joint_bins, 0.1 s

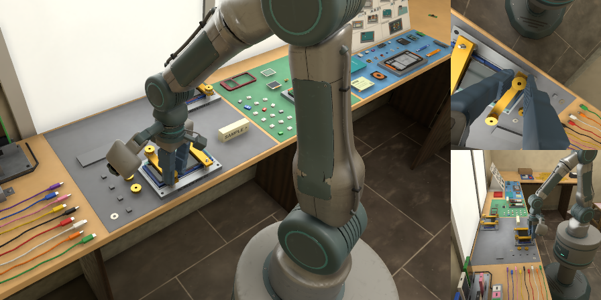R joints 11 10 131 5 39 -9, 403 -55 57, 0 6 -100, 10 99 6, 23. Torso joints 38. Base. Camera 22 474 760, 30 -67 -68, -88 -47 6

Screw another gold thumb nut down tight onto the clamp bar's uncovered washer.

128 128 128 127 125 174 42 128 128 128 128
